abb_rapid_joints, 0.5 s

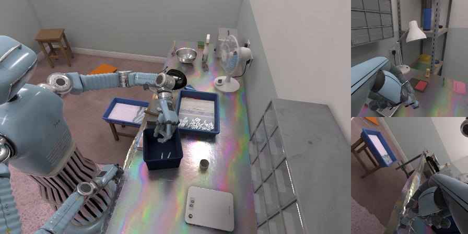R joints 70 62 -107 129 -9 -18 45, 341 -9 19, 34 1 -94, -2 100 0, 3, tips 17 69 127, 16 108 127, 7 70 81, -9 63 72, -21 60 63. L joints 57 56 -25 88 112 -70 0, 549 81 304, -45 -42 -79, -66 75 -2, 0, tips 18 -73 128, 17 -105 128, 6 -69 81, -9 -63 72, -20 -61 62. Torso joints 346. Camera 685 -384 953, -10 67 -74, 99 17 3
T_ROB_R: MoveAbsJ [69.9,62.4,-107.4,129.2,-9.5,-18.5,45.0], vmax, fine, tool0;
T_ROB_R: g_MoveTo 3.2;
T_ROB_R: Set_thumb [17.3,69.2,127.0];
T_ROB_R: Set_index [16.3,107.9,127.2];
T_ROB_R: Set_middle [6.7,69.9,81.4];
T_ROB_R: Set_ring [-9.1,62.7,71.6];
T_ROB_R: Set_little [-20.6,60.2,63.0];
T_ROB_L: MoveAbsJ [57.4,56.4,-25.4,88.2,112.2,-69.5,0.3], vmax, fine, tool0;
T_ROB_L: g_MoveTo 0.0;
T_ROB_L: Set_thumb [17.8,-73.4,127.6];
T_ROB_L: Set_index [16.5,-105.1,127.6];
T_ROB_L: Set_middle [6.5,-69.3,81.1];
T_ROB_L: Set_ring [-9.1,-62.8,71.6];
T_ROB_L: Set_little [-20.2,-60.6,62.0];
Set_torso [345.5];

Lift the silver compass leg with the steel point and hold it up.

T_ROB_R: MoveAbsJ [68.2,61.7,-107.0,128.0,-10.5,-18.0,44.6], vmax, fine, tool0;
T_ROB_R: g_MoveTo 1.2;
T_ROB_R: Set_thumb [16.0,71.9,126.6];
T_ROB_R: Set_index [16.4,104.7,127.3];
T_ROB_R: Set_middle [7.0,68.8,81.2];
T_ROB_R: Set_ring [-9.2,62.8,71.9];
T_ROB_R: Set_little [-19.9,60.3,63.0];
T_ROB_L: Set_thumb [17.1,-74.6,127.3];
T_ROB_L: Set_index [16.9,-103.1,127.0];
T_ROB_L: Set_middle [6.5,-69.3,82.0];
T_ROB_L: Set_ring [-9.3,-63.0,70.3];
T_ROB_L: Set_little [-19.5,-60.6,62.4];
